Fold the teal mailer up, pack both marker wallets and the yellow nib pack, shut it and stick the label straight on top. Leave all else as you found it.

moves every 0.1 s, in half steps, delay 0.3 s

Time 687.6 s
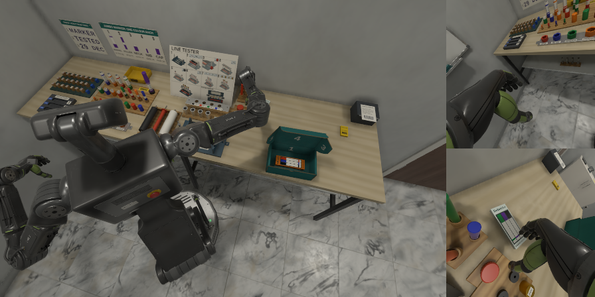C560 R543729453482598498598517486070t515504624i521589625m504589625r488590622l473591608e532659383 L288712346508599512552506415066t515494625i521412625m504412625r487412621l473410609e316704258

R513512515506532479500e441474568
R511512515506528479500e440486562
R505506509504516486500
R501500502501506496500
hold
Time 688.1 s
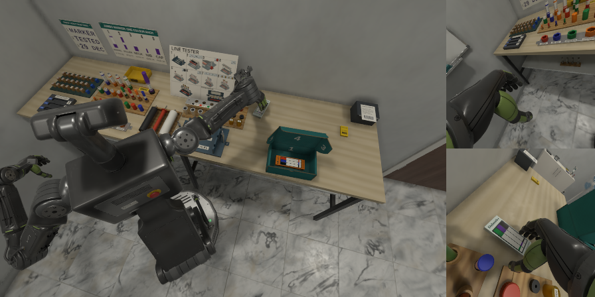C560 R549732458504600507590500457070t515504624i521589625m504589625r488590622l473591608e519646400 L288712346508599512552506415066t515494625i521412625m504412625r487412621l473410609e316704258

hold
hold
hold
R499496496
R500494494
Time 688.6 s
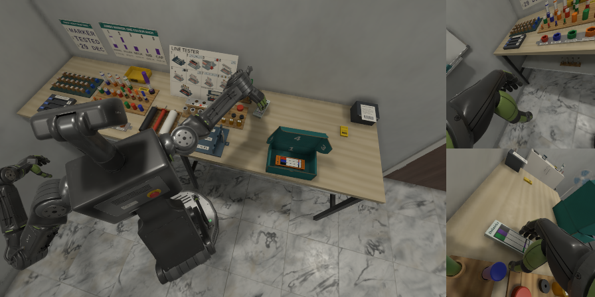C560 R550733460510599508587495450070t515504624i521589625m504589625r488590622l473591608e514646404 L288712346508599512552506415066t515494625i521412625m504412625r487412621l473410609e316704258

hold
hold
hold
hold
Re505506496
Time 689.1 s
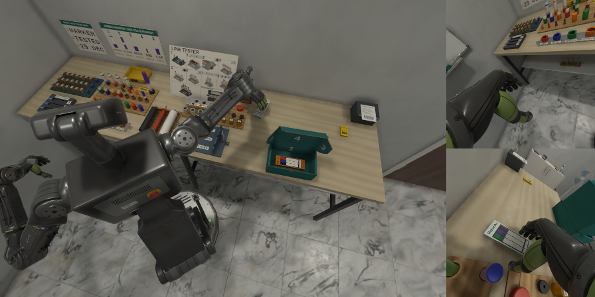C560 R550732459510599508587495451070t515504624i521589625m504589625r488590622l473591608e515645404 L288712346508599512552506415066t515494625i521412625m504412625r487412621l473410609e316704258

hold
hold
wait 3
R502494499
R510486499501500498500
R519478500503498497500e517504486
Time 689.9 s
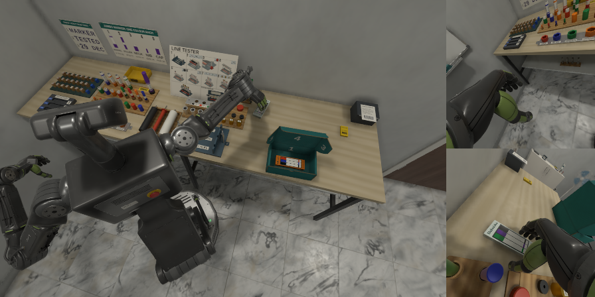C560 R550732459510599508587495451070t515504624i521589625m504589625r488590622l473591608e516646403 L288712346508599512552506415066t515494625i521412625m504412625r487412621l473410609e316704258

R527472500503498497500
R535466498505498496500
R540464494505498494500
R545464490505498494500
R549464489505500494500
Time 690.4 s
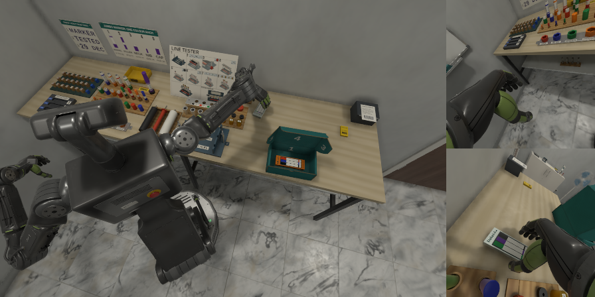C560 R555728459512599510587494451070t515504624i521589625m504589625r488590622l473591608e519646400 L288712346508599512552506415066t515494625i521412625m504412625r487412621l473410609e316704258

R550466485505500494500
R547472482505500494500
R543482476503502495500
R539490476503502495500
R532498475501502496500e515554468
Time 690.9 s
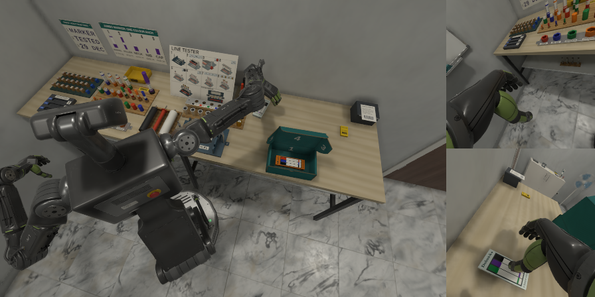C560 R568719456516598514587493452070t515504624i521589625m504589625r488590622l473591608e526649391 L288712346508599512552506415066t515494625i521412625m504412625r487412621l473410609e316704258

R521506479501504498500e507556475
R510514484499504498500e497564484
R499520490e491564492
R490524495498502501500e484566501
R479524500499504502500e475568506
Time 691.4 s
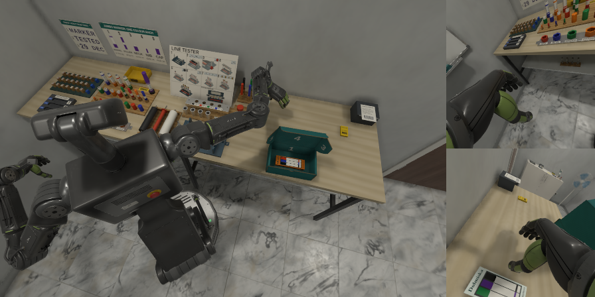C560 R577720451518597515586491450070t515504624i521589625m504589625r488590622l473591608e532663382 L288712346508599512552506415066t515494625i521412625m504412625r487412621l473410609e316704258

R470522505499502502500e472560511
R465518509497500503500e469552516
R462516512497500503500e467544521
R459514517499500502500e465538523
R460508519499500502500e465532523
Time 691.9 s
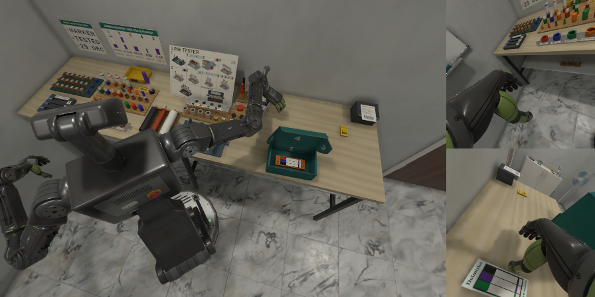C560 R571727451516598512586492449070t515504624i521589625m504589625r488590622l473591608e526681382 L288712346508599512552506415066t515494625i521412625m504412625r487412621l473410609e316704258

R463506516499500502500e467526523
R467502514499500502500e472518519
R474500510499500502500e479512515
R481498506e484510509
R489498504
